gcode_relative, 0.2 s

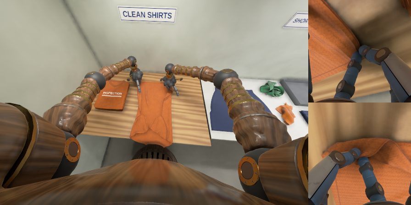R 794 -93 832, 10 -10 -99, -70 70 -14, 0, tips 0 -11 182, 128 0 171, 1 6 182, -129 0 170. L 848 240 822, 2 -9 -100, -24 97 -9, 0, tips 0 12 182, 129 0 171, 0 -6 182, -124 0 173. Base. Head 5 60. Camera 105 6 1699, 49 4 -87, 9 -100 0

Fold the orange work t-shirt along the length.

T1 G91 G1 X0.1 Y0.1 Z1.9 A0.4 B0.6 C-0.5 S0.0
T1 M100 (index) -4.6 0.0 2.7
T1 M100 (ring) 5.2 0.0 3.2
T2 M100 (index) 4.7 0.0 -2.8
T2 M100 (ring) 4.9 0.0 2.2
